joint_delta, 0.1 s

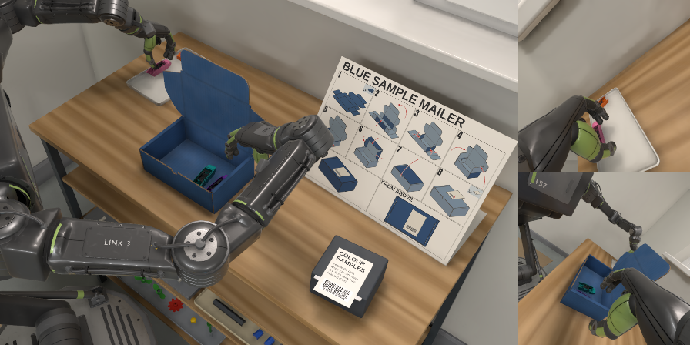R joints 85 32 -71 62 129 -93 -77, 540 -122 155, -11 23 -97, -36 90 25, 60, tips 15 9 124, 24 84 125, 6 84 125, -10 40 66, -22 39 60. L joints 73 75 -67 112 55 -78 63, 517 395 102, 1 -1 -100, -90 -43 0, 40, tips 15 -19 125, 24 -75 126, 6 -74 125, -10 -41 66, -21 -39 60. Torso joints 331. Base. Camera 216 -864 999, 29 61 -73, 90 -43 0

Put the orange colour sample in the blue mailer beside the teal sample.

R500501500500500500500499t500500500i500500500m500500500r500500499l500500500 L507446500397466468521500t500500500i500500500m500499500r500500500l500500500 B500500500
